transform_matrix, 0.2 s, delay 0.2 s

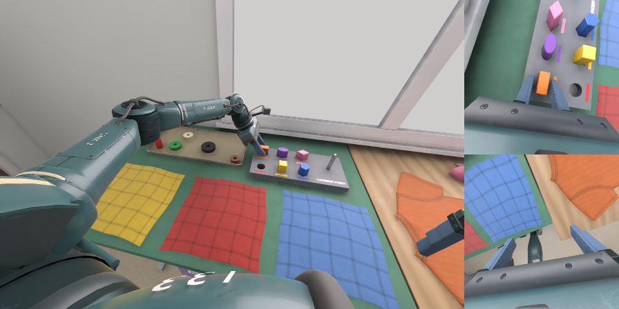R 328 -257 965, 0 0 -100, 0 -100 0, 110. L 626 138 822, 12 -55 -83, -98 -19 -1, 32. Base. Head 24 41. Camera 106 34 1250, 69 31 -66, 41 -91 0
right matrix: 1.000 0.000 0.000 0.328 0.000 -1.000 0.000 -0.257 0.000 0.000 -1.000 0.965; gripper: 0.110
left matrix: 0.149 -0.982 0.115 0.626 -0.812 -0.188 -0.552 0.138 0.564 -0.011 -0.826 0.822; gripper: 0.032
base: 0.000 0.000 0.000
head: 0.421 0.720

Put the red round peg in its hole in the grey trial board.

left matrix: 0.148 -0.982 0.115 0.626 -0.812 -0.187 -0.552 0.138 0.564 -0.012 -0.826 0.827
